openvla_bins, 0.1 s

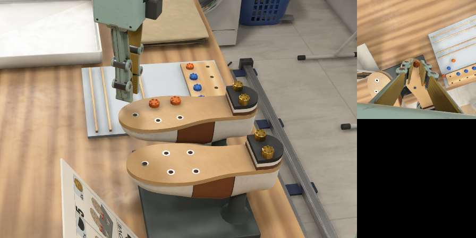R -100 -65 1142, -5 77 63, 33 -58 74, 20. Base. Camera 1737, 5 -78 -62

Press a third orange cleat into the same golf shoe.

131 134 127 128 128 128 14 128 128 128
